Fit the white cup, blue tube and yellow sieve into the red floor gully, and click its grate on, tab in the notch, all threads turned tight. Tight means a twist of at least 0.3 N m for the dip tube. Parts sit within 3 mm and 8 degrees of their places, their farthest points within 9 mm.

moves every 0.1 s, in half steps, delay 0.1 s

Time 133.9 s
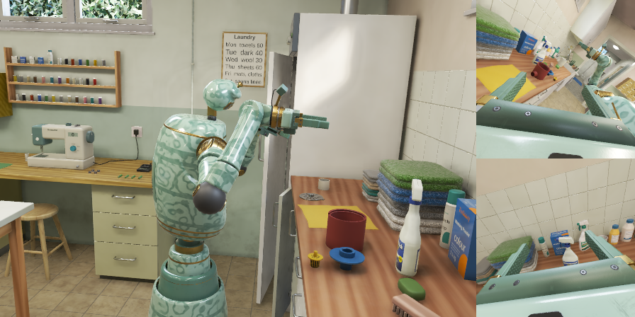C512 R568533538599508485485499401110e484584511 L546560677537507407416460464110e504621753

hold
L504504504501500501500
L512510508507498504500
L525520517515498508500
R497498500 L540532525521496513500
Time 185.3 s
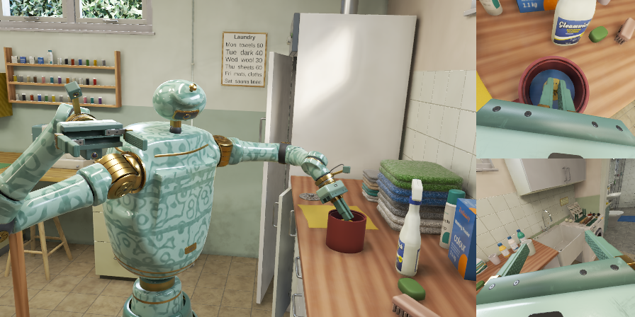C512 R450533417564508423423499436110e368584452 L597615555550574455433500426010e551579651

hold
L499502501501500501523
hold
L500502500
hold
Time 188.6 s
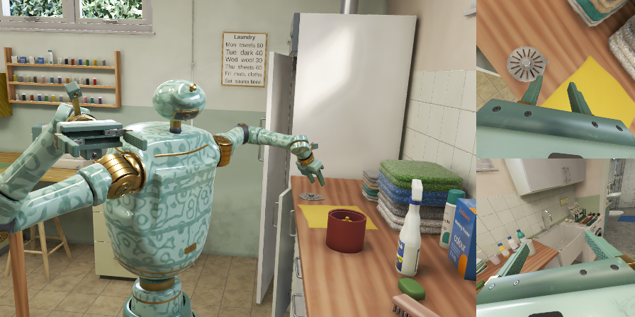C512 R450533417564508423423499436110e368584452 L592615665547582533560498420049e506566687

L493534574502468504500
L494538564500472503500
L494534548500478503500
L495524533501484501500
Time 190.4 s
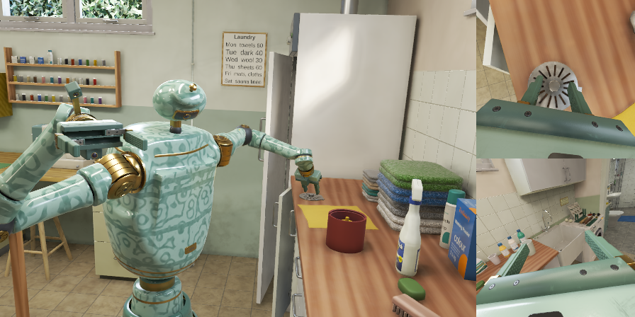C512 R450533417564508423423499436110e368584452 L591633689531584545582500443049e508567687

L500510503
L500504500
hold
hold
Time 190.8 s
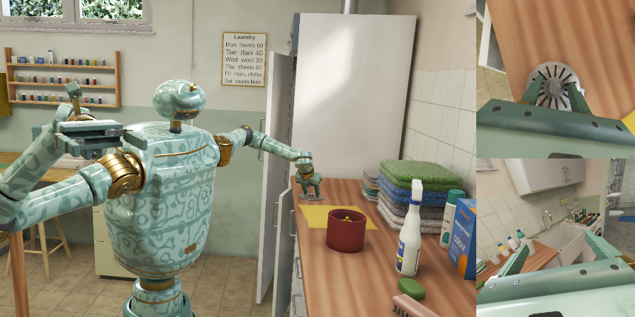C512 R450533417564508423423499436110e368584452 L592636689531584545582500443049e508568686

L500500500501500499465
hold
L499500501500500500500
hold
hold
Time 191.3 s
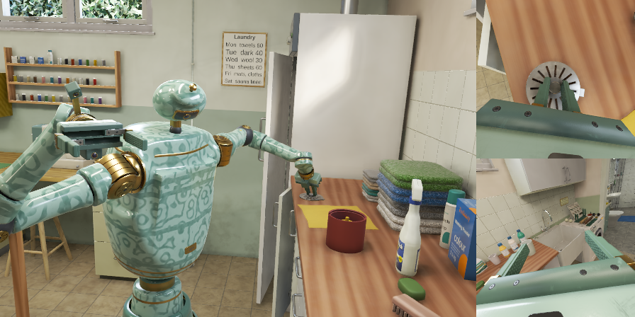C512 R450533417564508423423499436110e368584452 L592636689532583545582500443022e508568686

hold
L500498500500500500490
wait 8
L499486499
L500472497500502500500e489502503
L500460492500506500500
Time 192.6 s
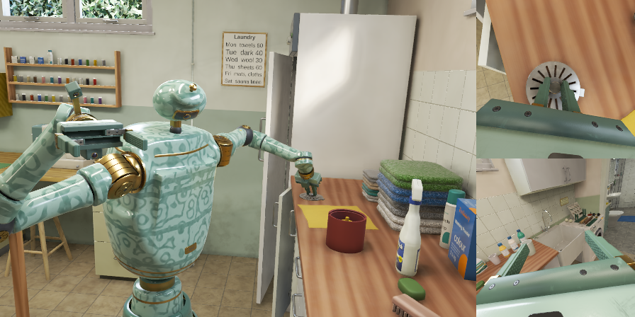C512 R450533417564508423423499436110e368584452 L592635689532583545582500443022e508567686

L499452483500510500500
L502458467500520500500
L506468454501528499500
L507476447501534499500
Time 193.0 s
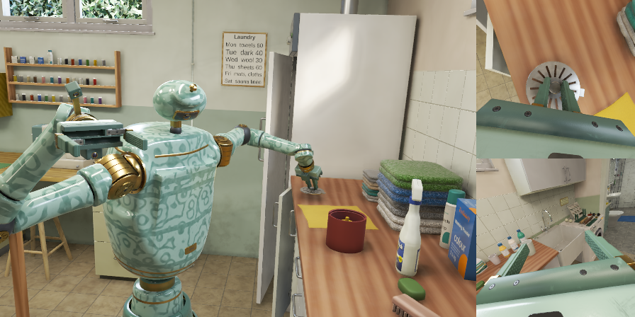C512 R450532417564508423423499436110e368584452 L592626685535584542577500436022e506567687

L505480443500536500500
L504482442500536500500
L505482440500536500500e496506502
L505482440500538500500
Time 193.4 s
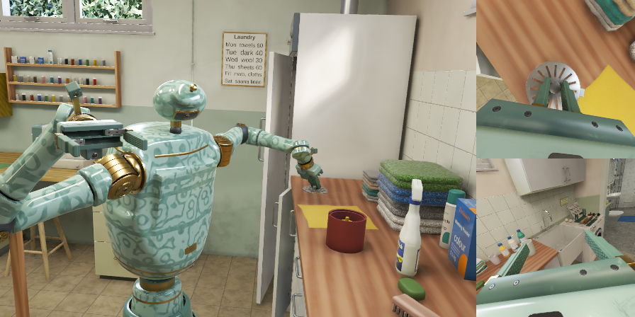C512 R450533417564508423423499436110e368584452 L593622673545583532558500419022e504566688

L505484440500538500500
L505482440500536500500
L505482440500536500500
L504482442500538500500
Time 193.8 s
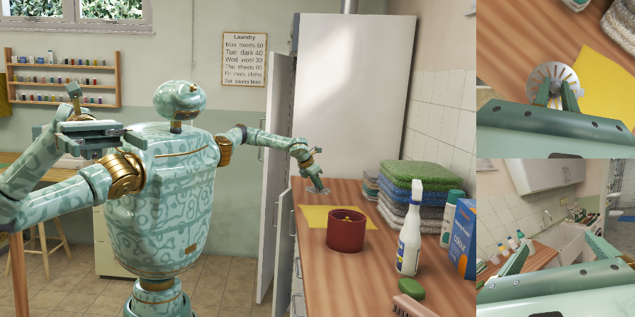C512 R450533417564508423423499436110e368584452 L595619661552583519534500406022e504566688

L502482440499538499500
L502482440499536499500
L502482440500536500500
L502482440500536500500
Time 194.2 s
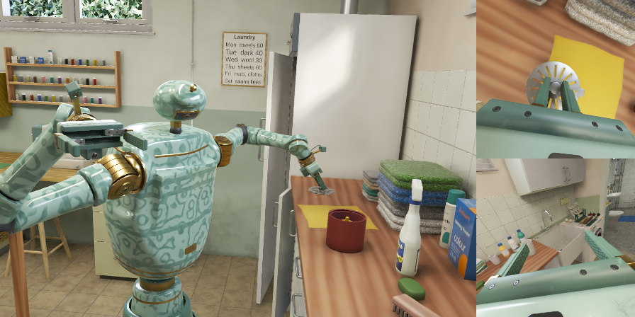C512 R450533417564508423423499436110e368584452 L595615648555583504507500400022e505566687

L502482440500538500500
L502482440500538500500e522510493
L500482441500536500500
L500482441499536499500
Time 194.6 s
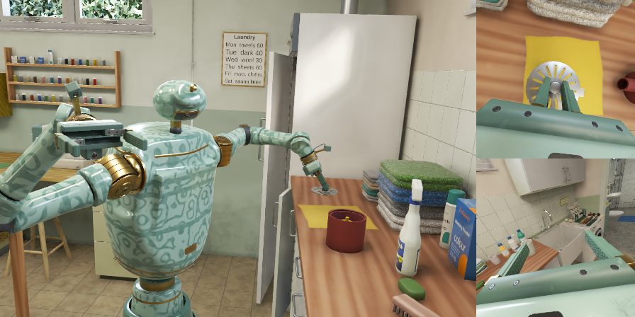C512 R450533417564508423423499436110e368584452 L596612635554584489479500402022e509567686

L500482441499538499500
L501482442500538500500
L500482441500536500500
L500482441500536500500
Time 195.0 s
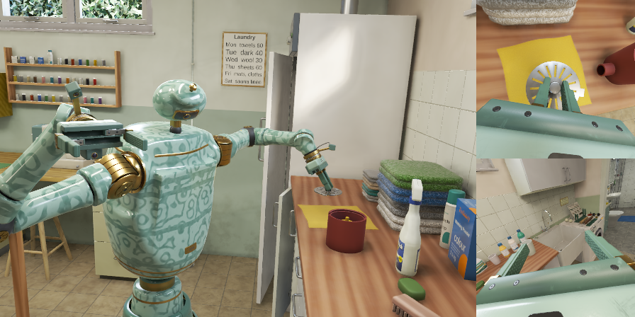C512 R450533417564508423423499436110e368584452 L596609622548584474453500412022e515568684

L498482442500536500500
L498482442500536500500
L498482442499536499500
L498482442499538499500
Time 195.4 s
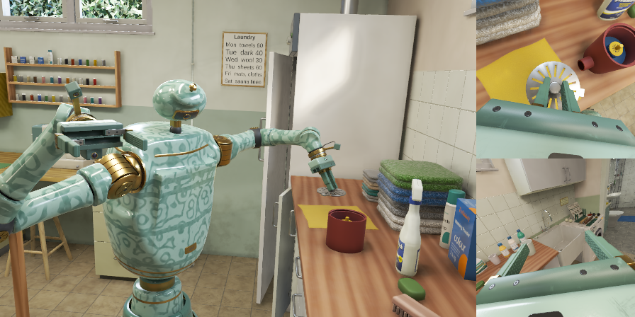C512 R450533417564508423423499436110e368584452 L596605609540584462431500427022e522569680

L497482441499538499500
L495486442500536500500
L493490442500536500500
L490494442500536500500
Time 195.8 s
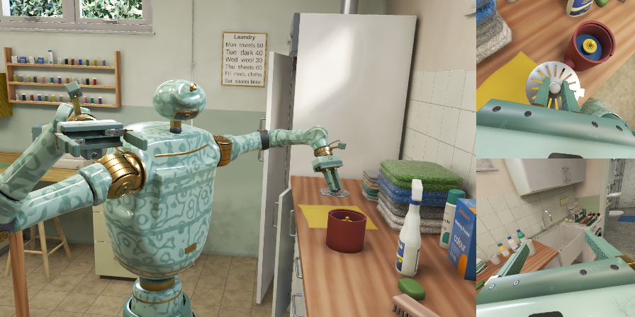C512 R450533417564508423423499436110e368584452 L596602597528584453414500449022e531570675

L487496443499536499500
L487498443499536499500
L487498443500536500500
L487498443500536500500
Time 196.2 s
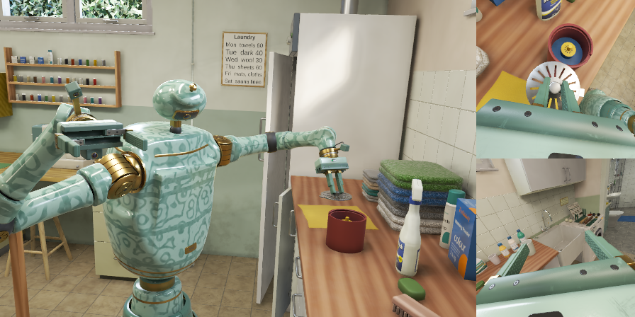C512 R450533417564508423423499436110e368584452 L593602584514583447403500474022e539571668

L488496444500536500500
L489496447499534499500e534496456
L487498451499532499500e529494462
L491498468499522499500
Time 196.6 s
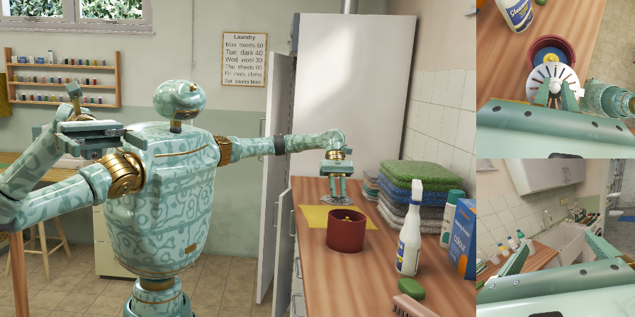C512 R450533417564508423423499436110e368584452 L591602572500583445400500501022e547572658

L495498482500512500500
L497494492500506500500
L496496496500504500500
L497498497
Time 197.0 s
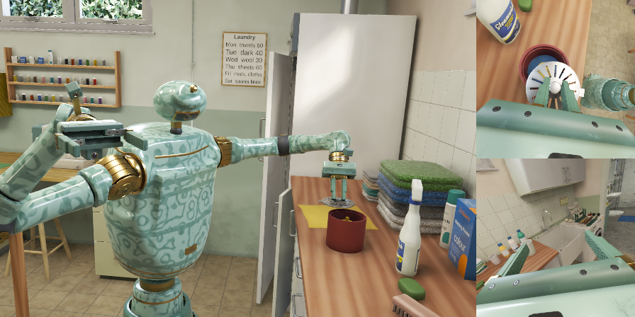C512 R450532417564508423423499436110e369585451 L590602567493583445401500512022e550571654

hold
L500498500
hold
hold
L504500493
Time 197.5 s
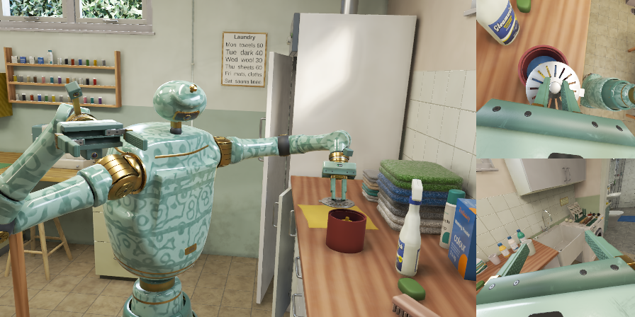C512 R450533417564508423423499436110e368585451 L590602566493583445401500513022e550571653

L509502481
L517506467
L522508458
L522512461500498500500
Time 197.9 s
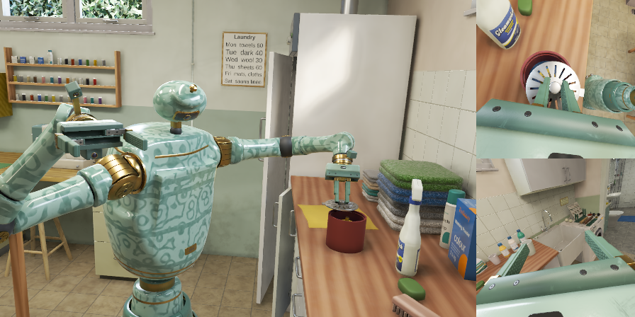C512 R450533417564508423423499436110e368585451 L592603561493583445401500513022e553571649

L517516469
L509516481
L504516493
L500514500
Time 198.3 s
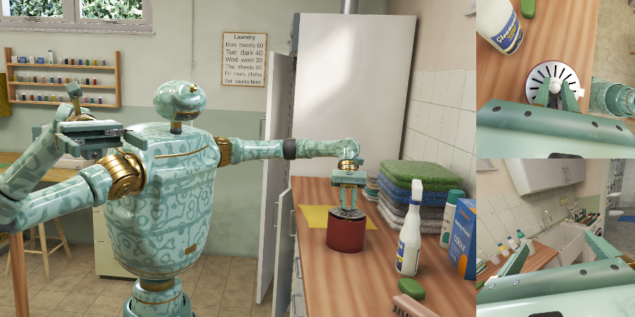C512 R450533417564508423423499436110e368585451 L595607555493584445401500513022e556573643

L499510501
L499506501
L499504501
hold
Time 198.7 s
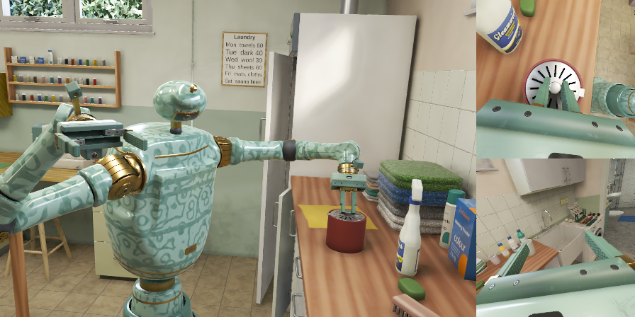C512 R450533417564508423423499436110e368585451 L595609555493583445401500512022e556574643

hold
L500502500
L500506500
L500510500
L500514500
L500518500
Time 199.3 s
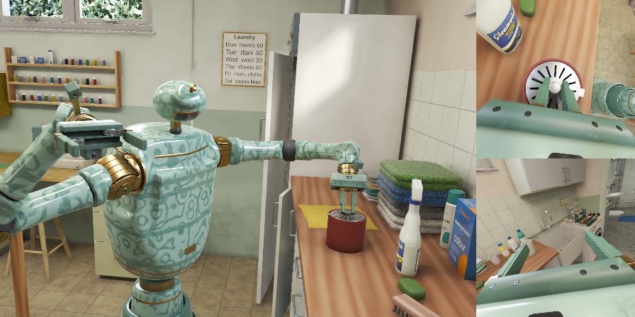C512 R449533417564508423423499436110e368585451 L595610555493583445401500512022e556574643

L500522500
L500524500
L500526500
hold
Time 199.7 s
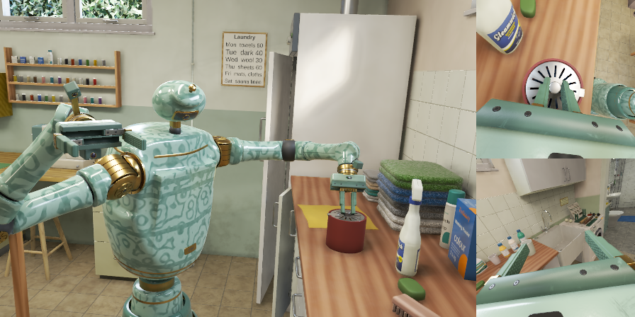C512 R449533417564508423423499436110e368585451 L595610555494583444401501512022e556574643

hold
L500524500
L499518501
L499512501
L499504501
L499498501
L499496501
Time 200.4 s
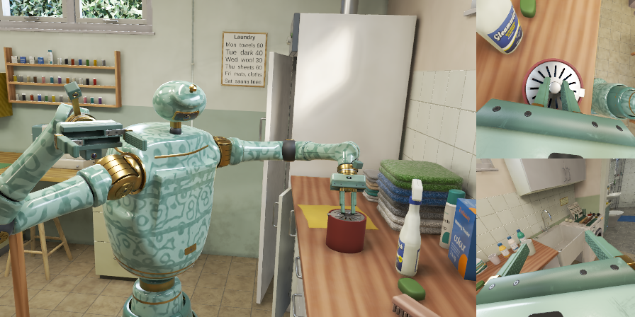C512 R450533417564508423423499436110e368585451 L595610555494583445401501512022e556574643

L499494501
hold
hold
L499496501500500500538
hold
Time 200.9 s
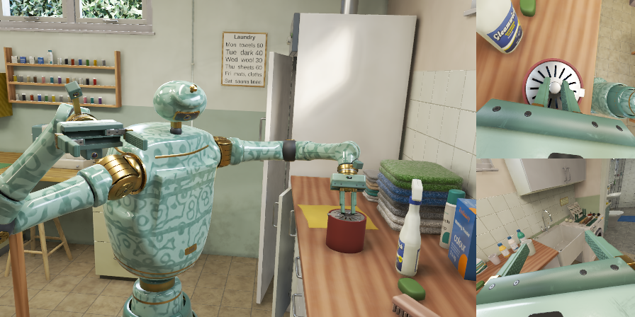C512 R450533417564508423423499436110e368585451 L595610555494583445401501512022e556574643

hold
hold
L500496500
L499488499
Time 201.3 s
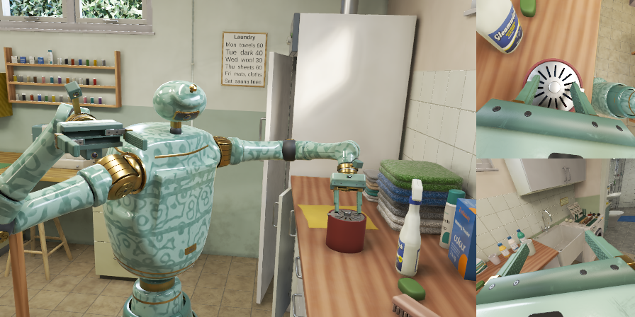C512 R450533417564508423423499436110e368585451 L595609555494583445401501512060e556574643

L494476500
L488464505
L477454511
L466450517
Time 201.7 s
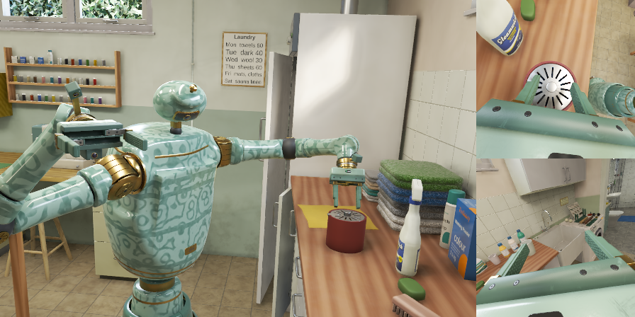C512 R450533417564508423423499436110e368585451 L594603556494583445401501512060e555572644

L456452522
L453456522
L459466519
L471476514
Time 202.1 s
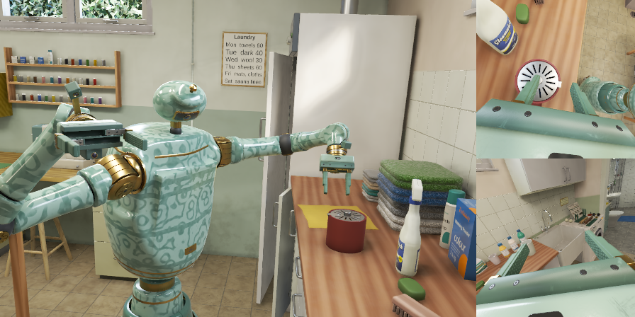C512 R450533417564508423423499436110e368585451 L585594560494583445401501512060e553569649

L482486508
hold
hold
hold
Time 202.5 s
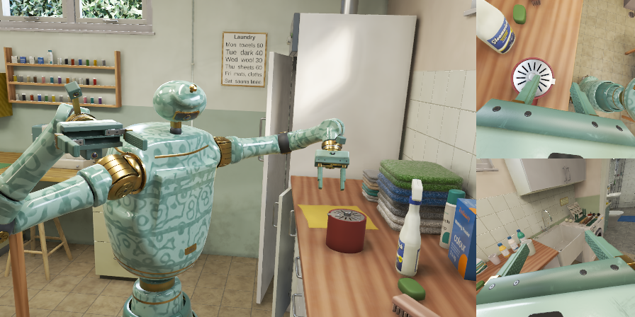C512 R450533417564508423423499436110e368585451 L582591561494583445401501512060e551568652

hold
hold
hold
hold
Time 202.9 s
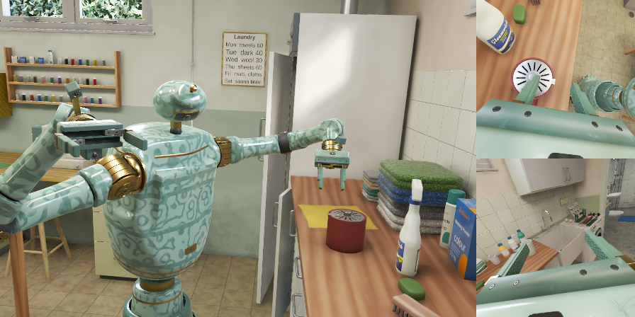C512 R450533417564508423423499436110e368585451 L582591561494583445401500512060e551568652

hold
hold
hold
hold
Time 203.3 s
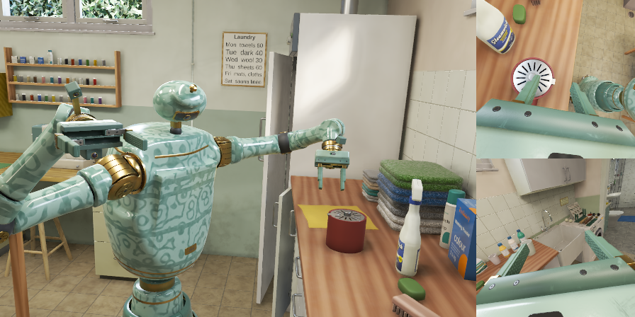C512 R450533417564508423423499436110e368585451 L582591561494583445401500512060e551568652

done
